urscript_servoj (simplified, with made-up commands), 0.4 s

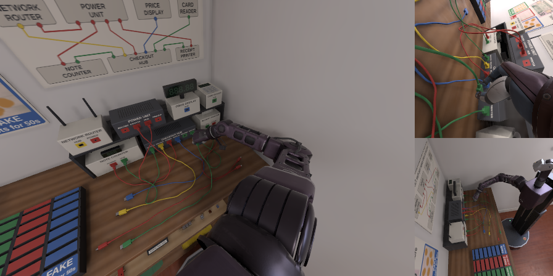R joints -18 62 13 97 86 -40 -65, 442 -423 91, 40 -22 -89, 68 72 13, 4, tips 13 28 104, 13 51 106, 6 38 53, -8 36 47, -18 35 43. Torso joints 699. Base. Head -52 45. Camera 100 -68 623, 44 -56 -71, -79 -61 0
servoj([-0.3163, 1.0904, 0.2285, 1.7007, 1.5072, -0.7027, -1.1336])
rq_move(244)
set_thumb([0.013, 0.028, 0.104])
set_index([0.013, 0.051, 0.106])
set_middle([0.006, 0.038, 0.053])
set_ring([-0.008, 0.036, 0.047])
set_little([-0.018, 0.035, 0.043])
set_torso([0.699])
set_base([0.000, 0.000, 0.0000])
set_head([-0.9084, 0.7844])

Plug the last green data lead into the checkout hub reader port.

servoj([-0.0117, 0.9709, 0.0267, 1.4476, 1.6098, -0.7445, -1.6788])
rq_move(255)
set_thumb([0.015, 0.048, 0.096])
set_index([0.017, 0.031, 0.097])
set_ring([-0.009, 0.036, 0.047])
set_base([0.000, 0.000, 0.0003])
set_head([-0.9062, 0.7845])
